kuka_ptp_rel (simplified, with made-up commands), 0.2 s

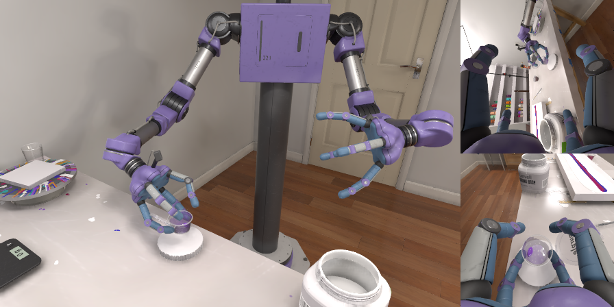R joints 23 28 66 109 -87 82, 707 -329 111, 45 73 -50, 41 -67 -61, 75, tips 0 -47 179, 47 0 179, 0 47 179, -48 0 179. L joints 28 10 81 122 -116 27, 642 86 276, 5 -96 -28, -87 9 -48, 195, tips 0 110 179, 110 0 179, 0 -111 179, -110 0 179. Camera 1407 -180 637, -90 -2 -43, -2 100 1

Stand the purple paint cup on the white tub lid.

R: GRIP(60.3)
R: SET_ring({ring_x 0.7, ring_y 1.0, ring_z -0.8})
